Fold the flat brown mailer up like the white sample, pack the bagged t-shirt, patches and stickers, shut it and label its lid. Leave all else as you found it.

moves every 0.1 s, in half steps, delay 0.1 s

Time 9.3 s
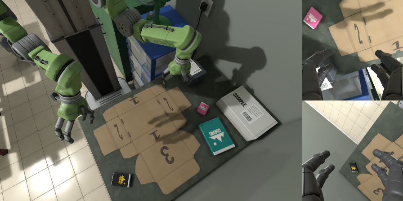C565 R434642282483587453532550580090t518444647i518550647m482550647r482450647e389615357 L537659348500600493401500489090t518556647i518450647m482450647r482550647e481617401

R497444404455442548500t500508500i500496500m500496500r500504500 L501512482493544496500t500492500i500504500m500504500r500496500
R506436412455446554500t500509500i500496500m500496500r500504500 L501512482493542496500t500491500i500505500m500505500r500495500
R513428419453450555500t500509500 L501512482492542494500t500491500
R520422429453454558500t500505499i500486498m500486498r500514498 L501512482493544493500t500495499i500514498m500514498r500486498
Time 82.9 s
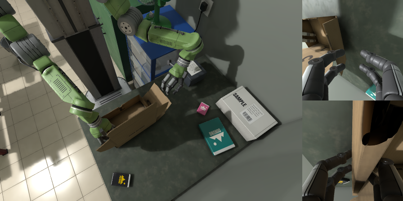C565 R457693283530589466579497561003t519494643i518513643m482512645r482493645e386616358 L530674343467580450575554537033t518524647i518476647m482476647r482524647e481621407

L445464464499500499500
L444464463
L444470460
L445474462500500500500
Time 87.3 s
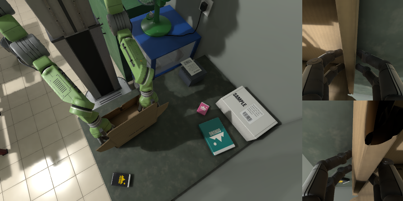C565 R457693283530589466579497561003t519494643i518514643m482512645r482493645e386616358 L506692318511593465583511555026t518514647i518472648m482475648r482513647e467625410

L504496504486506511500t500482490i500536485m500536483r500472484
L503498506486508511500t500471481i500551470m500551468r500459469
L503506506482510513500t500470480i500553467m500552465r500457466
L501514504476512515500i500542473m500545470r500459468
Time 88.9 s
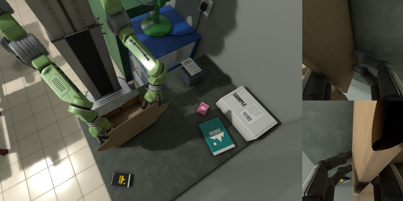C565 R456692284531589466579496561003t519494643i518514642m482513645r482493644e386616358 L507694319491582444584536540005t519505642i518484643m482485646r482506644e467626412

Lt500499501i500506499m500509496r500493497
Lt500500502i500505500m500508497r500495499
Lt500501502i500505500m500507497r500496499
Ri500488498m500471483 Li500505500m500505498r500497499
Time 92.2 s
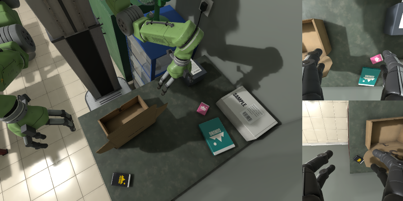C565 R423627278518598488584491553085t519450647i518551647m482550647r482450646e385598351 L536645337502600494590501544126t518574647i518426647m482426647r482574647e483610395

R458452494e499474484 L589466471492506494500e564474459
R483482500e500488492 L586474462487504493500e533490479
R496498501 L584478451483504491500
L582480441482504490500
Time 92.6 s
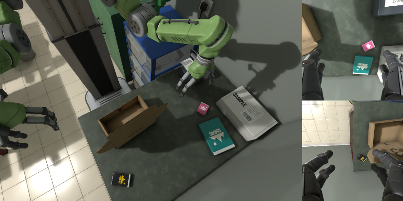C565 R416619277517598489585491552085t519450647i518551647m482550647r482450646e385595348 L556639330505599488591501541126t518574647i518426647m482426647r482574647e497604386

L575482434480504489500
R499500501 L571486432477504489500
L571486432476504487500
L571486432476502487500
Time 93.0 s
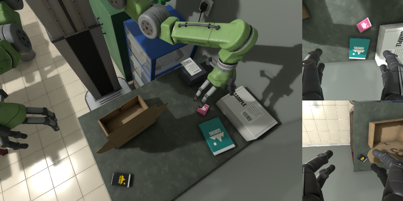C565 R416619276517598489585491552085t519450647i518551647m482550647r482450646e385595348 L573635315510596474593501537126t518574647i518426647m482426647r482574647e508599379

L571484432475502489500
L568486435477502489500
L544490459486502491500
L514496483
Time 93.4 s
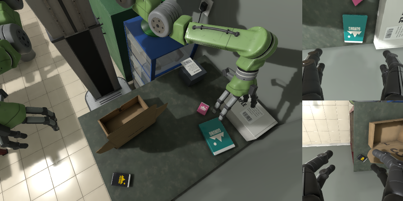C565 R416619277517598489585491552085t519450647i518551647m482550647r482450646e385595348 L587633301515590459594501535126t518574647i518426647m482426647r482574647e517591374

hold
L494498500497500497500
hold
hold
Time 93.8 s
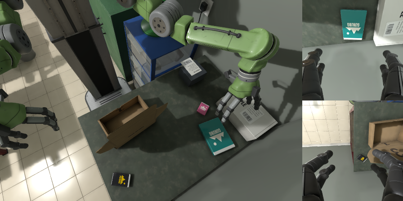C565 R416619277517598489585491552085t519450647i518551647m482550647r482450646e385595348 L588632300516589457594500535126t518574647i518426647m482426647r482574647e518591373

L499500501
hold
hold
L496498501
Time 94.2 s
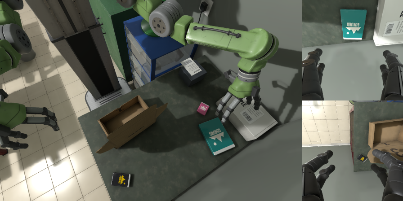C565 R416619276517598489585491552085t519450647i518551647m482550647r482450646e385595348 L588633300516589457594500535126t518574647i518426647m482426647r482574647e518591373

L496498501
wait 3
R499506501 L499504501e501506499
R499516501e501516496 L499516501e503520497
R499528501e501528496 L499528501e501530499
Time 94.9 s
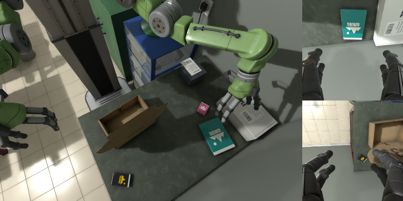C565 R416620277517598489585491552085t519450647i518551647m482550647r482450646e385596348 L588633300516589457594500535126t518574647i518426647m482426647r482574647e518592373

R499540501e501538496 L497538500e503540497
R497550503e501548499 L497548500e501548499
R496558501e501556499 L496556501e500550500
R497554500500500500500e501554496 L497552503e500546500
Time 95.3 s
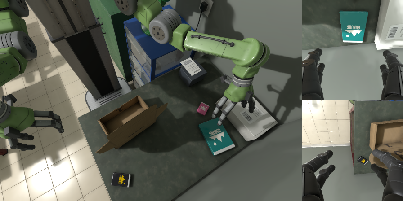C565 R416629277517598489585491552085t519450647i518551647m482550647r482450646e385604348 L588642300516589457594500535126t518574647i518426647m482426647r482574647e518601373

R499546501e501546496 L497546503e501544499
R499544501e501544499 L499542501e503542497
R497542503e500544497 L499540501e503542497
R497544503e501546496 L499542501e503544497
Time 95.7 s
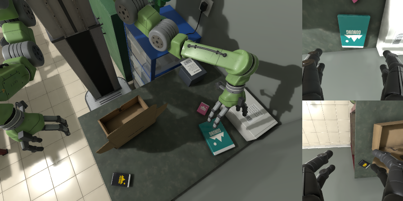C565 R416640276517598489585491552085t519450647i518551647m482550647r482450646e385615348 L588653300516589457594500535126t518574647i518426647m482426647r482574647e518611373

R499544501e501546496 L499542501e501544499
R499542501e501544496 L497542500e501542499
R499542501e500542497 L497540500e501542499
R497544500e500544497 L497540503e501542499
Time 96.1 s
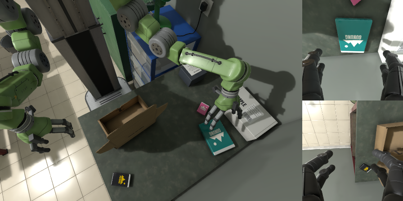C565 R416649277517598489585491552085t519450647i518551647m482550647r482450646e385625348 L588663300516589457594500535126t518574647i518426647m482426647r482574647e518621373

R499540501e501540496 L497536503e501540499
R499528501e501532496 L499528501e503536497
R497516503e501520496 L499516501e503522497
Le503508497
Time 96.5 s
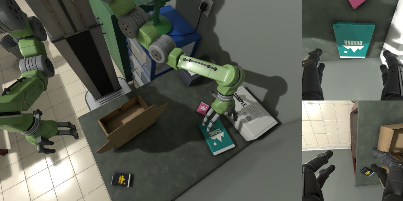C565 R416658276517598489585491552085t519450647i518551647m482550647r482450646e385633348 L588671300516589457594500535126t518574647i518426647m482426647r482574647e518630373

hold
hold
R499500501
hold
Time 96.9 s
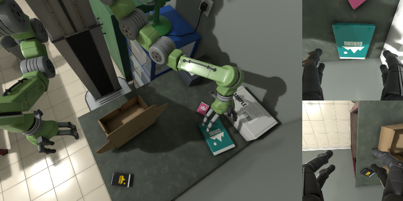C565 R416658277517598489585491552085t519450647i518551647m482550647r482450646e385634348 L588672300516589457594500535126t518574647i518426647m482426647r482574647e518631373

Lt500501499i500499499m500499499r500501499
Lt500508496i500492496m500492496r500508496
Lt500518489i500482490m500482490r500518490
Lt500523484i500475485m500475485r500524485
Lt500520484i500478485m500478485r500521485
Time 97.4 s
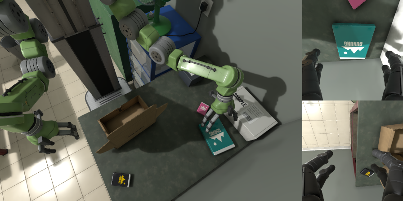C565 R416658277517598489585491552085t519450647i518551647m482550647r482450646e385634348 L588672300516589457594500535126t518582643i518419644m482419644r482581643e518631373

hold
hold
hold
hold
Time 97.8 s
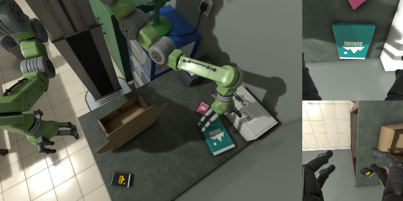C565 R416658277517598489585491552085t519450647i518551647m482550647r482450646e385634348 L588672300516589457594500535126t518601627i518398629m482398629r482601630e518631373

L497522503t500494504i500506503m500506503r500494503
L499548504t500489509i500512507m500512507r500488507
L499560504t500488509i500512507m500512507r500487508
L500554503500498500500t500489509i500511508m500511508r500495504
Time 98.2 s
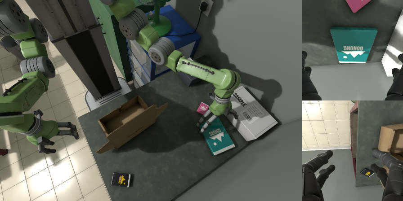C565 R416658277517598489585491552085t519450647i518551647m482550647r482450646e385634348 L588679300516589457594500535126t518594633i518405634m482405633r482593634e518632374

L499550504t500495504i500504503m500504503r500495504
L499546504500500500500t500497503i500505504m500505504
L497544503t500498501i500507503m500506503r500494503
L499538501t500494503i500513506m500513506r500488505
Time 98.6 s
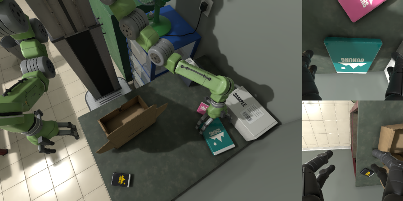C565 R416658277517598489585491552085t519450647i518551647m482550647r482450646e385634348 L589690301516589458594500535126t518587639i518413639m482413639r482587639e517635374

L499522501t500499500i500501500m500501500r500499500
L497504500
Li500494497
Lr500503499
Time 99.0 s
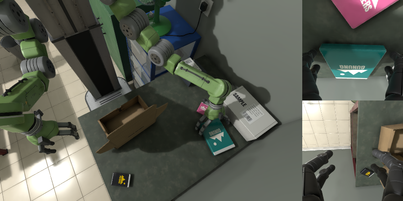C565 R416659277517598489585491552085t519450647i518551647m482550647r482450646e385634348 L589694300516589458594500535126t518585639i518417641m482417640r482583640e517636374

hold
hold
hold
L499496501
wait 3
Lt500494504i500504503m500504503r500495504
Lt500489507i500510506m500509506r500489507
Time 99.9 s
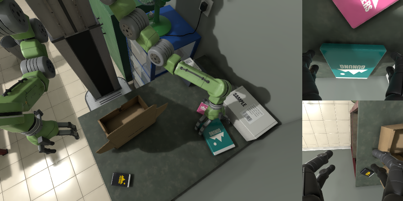C565 R416658277517598489585491552085t519450647i518551647m482550647r482450646e385634348 L589694301516589458594500535126t518585639i518415640m482415640r482586639e517636374

Lt500489507i500511507m500510507r500488507
Lt500491504i500512505m500511505r500486504
Lt500493502i500511503m500513503r500487502
Lt500494500i500511501m500512501r500494500
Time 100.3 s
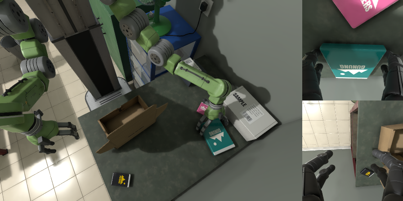C565 R416659277517598489585491552085t519450647i518551647m482550647r482450646e385634348 L589694300516589458594500535126t518574646i518425646m482424646r482574646e517636374

Li500505500m500505500r500495500
Lt500505499i500499500m500503500
Lt500502501i500506502m500504501r500493502
Lt500496503i500514504m500512503r500487503
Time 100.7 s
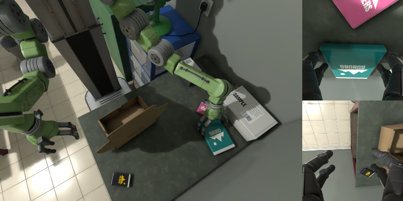C565 R416659277517598489585491552085t519450647i518551647m482550647r482450646e385634348 L589694300516589458594500535124t518571646i518431646m482434647r482565647e517636374

Lt500485504i500525503m500522502r500477502
Lm500519501r500480501
Li500523501m500511500r500483500
Li500521502m500511501
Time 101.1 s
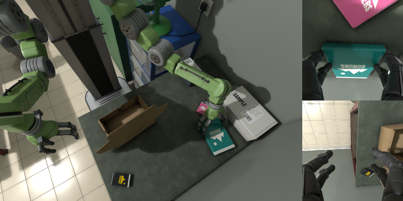C565 R416658277517598489585491552085t519450647i518551647m482550647r482450646e385634348 L589694300516589457594500535118t518569648i518436648m482444649r482558648e517636374

Lm500510501r500485501
Lt500492502i500518502r500487501
Lt500496502i500514502m500505501r500491501
L487500499t501500500i500508501m500499499r500498500
